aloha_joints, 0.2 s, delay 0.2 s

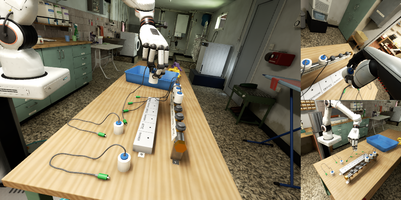R joints -4 19 98 -61 69 74, 663 -79 263, -1 0 -100, 37 -93 0, 32, tips 21 41 177, 34 94 178, 9 94 179, -14 61 79, -31 59 72. Torso joints 501. Base. Camera 577 -721 421, 12 90 -42, 99 -7 12
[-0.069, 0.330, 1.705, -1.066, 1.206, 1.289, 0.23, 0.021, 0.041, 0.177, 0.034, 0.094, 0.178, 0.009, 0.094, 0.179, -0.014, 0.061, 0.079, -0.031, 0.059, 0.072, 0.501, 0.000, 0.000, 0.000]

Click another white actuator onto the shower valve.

[0.009, 0.499, 1.587, -1.033, 0.972, 1.218, 0.12, 0.024, 0.079, 0.163, 0.031, 0.076, 0.173, 0.008, 0.074, 0.171, -0.015, 0.061, 0.079, -0.030, 0.059, 0.073, 0.501, 0.000, 0.000, 0.000]
